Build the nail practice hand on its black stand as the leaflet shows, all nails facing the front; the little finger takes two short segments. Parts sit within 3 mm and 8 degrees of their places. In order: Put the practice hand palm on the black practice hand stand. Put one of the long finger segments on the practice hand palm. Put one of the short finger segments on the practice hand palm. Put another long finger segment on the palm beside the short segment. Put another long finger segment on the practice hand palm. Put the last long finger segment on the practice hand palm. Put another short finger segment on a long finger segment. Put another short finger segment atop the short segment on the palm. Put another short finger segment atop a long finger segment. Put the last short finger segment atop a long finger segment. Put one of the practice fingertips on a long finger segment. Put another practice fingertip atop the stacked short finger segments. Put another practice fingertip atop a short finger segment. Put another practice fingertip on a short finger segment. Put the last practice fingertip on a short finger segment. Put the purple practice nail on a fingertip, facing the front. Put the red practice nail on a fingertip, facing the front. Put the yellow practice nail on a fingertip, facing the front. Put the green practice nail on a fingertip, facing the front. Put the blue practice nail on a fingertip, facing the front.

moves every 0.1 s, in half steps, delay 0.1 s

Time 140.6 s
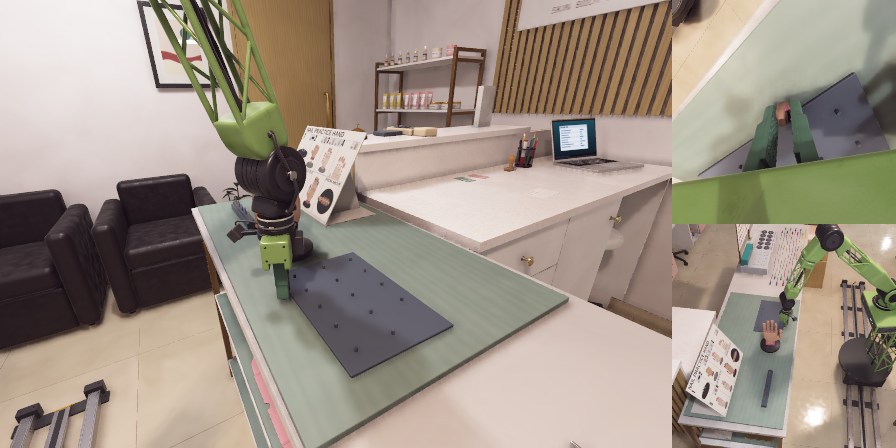C522 R474587375500600500492500600017e440419335

R488438511500464500500
R481438521500438500500
R475444527498428501500
R472450527498426501500
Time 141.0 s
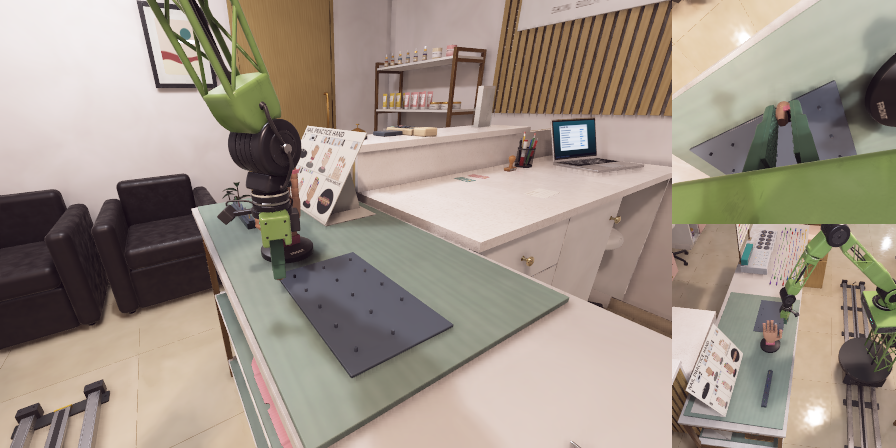C522 R472575378500600500467500594017e434413332

R474460526500424500500
R476462524500424500500
R477464523500424500500
R480468527500424500500
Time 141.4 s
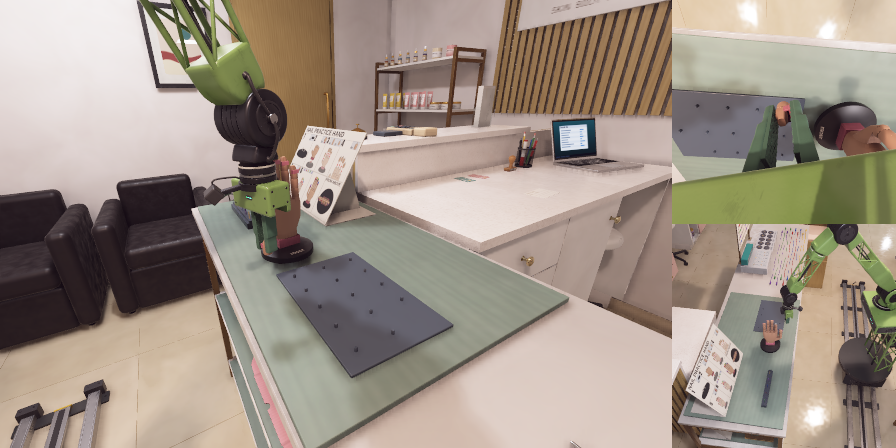C522 R466565383500600500421500562017e427408331

R480466524500424500500
R480466524500426500500
R484468523500426500500
R486468525498424501500
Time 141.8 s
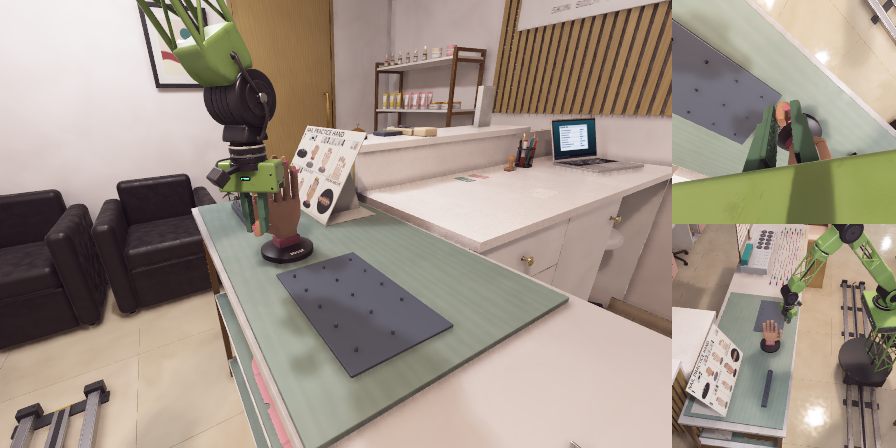C522 R462558389500600500400500509017e421404330

R488468525498424501500
R490468527500424500500
R492468527501424502500
R494468526501424502500
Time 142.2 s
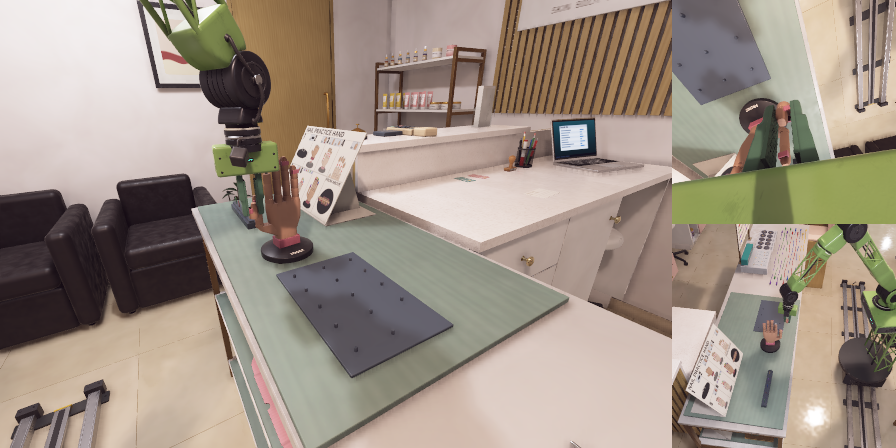C522 R459551394500600499411500454017e417402330

R495468528500426500500
R496466529500426500500
R499466530500424500500
R502466530500424500500
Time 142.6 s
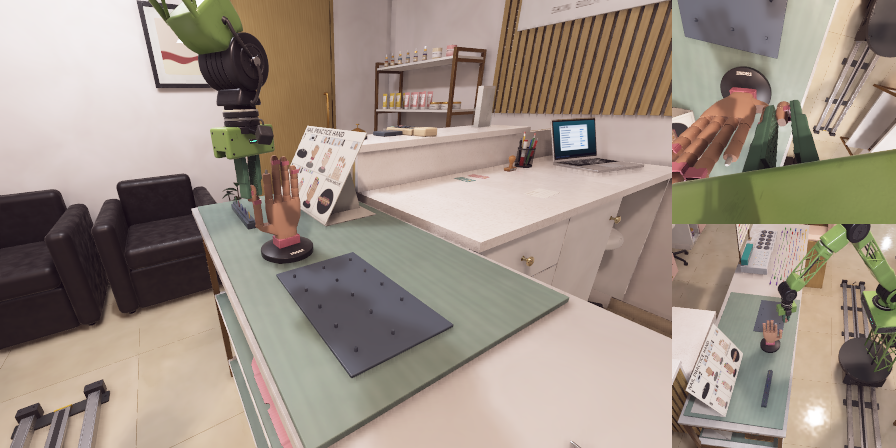C522 R458543401500600500456500410017e414401330

R504464534500424500500
R505464535500424500500
R508462539500424500500
R510458542501426502500
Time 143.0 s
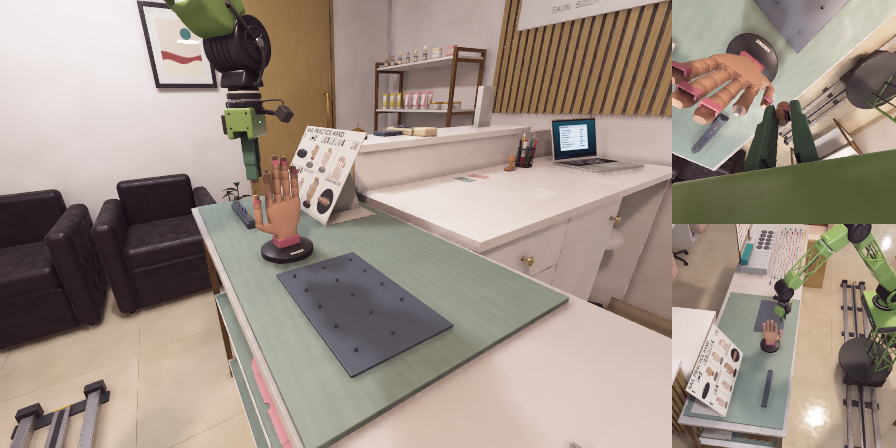C522 R459535409500600500512500401017e412401331

R511460546501434502500
R511468546500444500500
R507484534500464500500
R505502521500486500500
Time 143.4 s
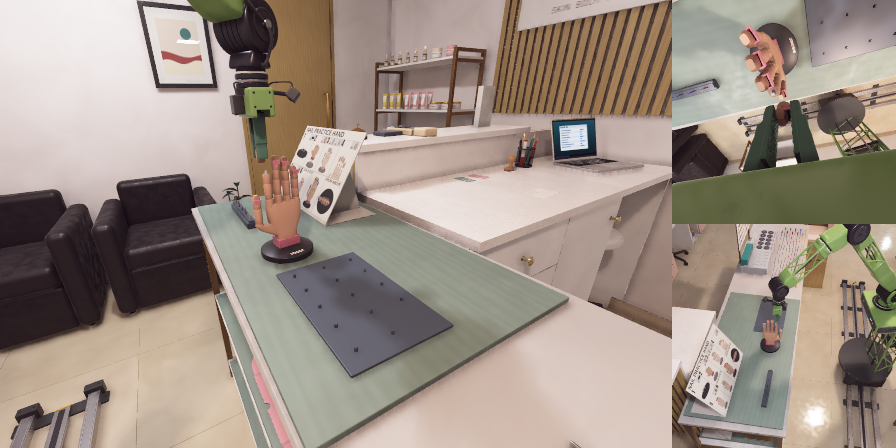C522 R461528417500600500553500415017e412402333

R504506509
R501502504502500499500
hold
hold
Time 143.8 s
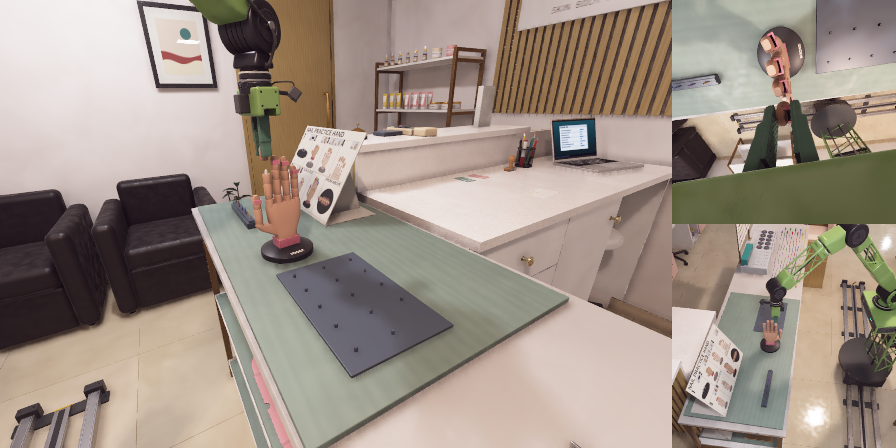C522 R462528420500600500558500419017e413404335

hold
R502504499
R502508499
R500510500
